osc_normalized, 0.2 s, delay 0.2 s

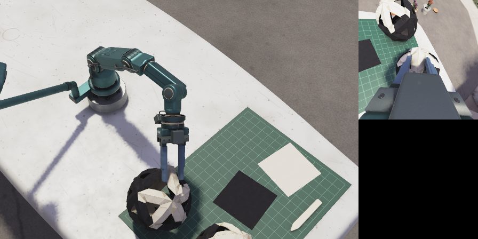R 495 -162 934, 49 -53 -69, -47 -83 30, 38. Camera 917 -587 2027, -40 43 -81, 73 68 0

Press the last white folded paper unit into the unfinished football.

[0.000, 0.000, 0.000, 0.000, 0.000, 0.000, 0.07]
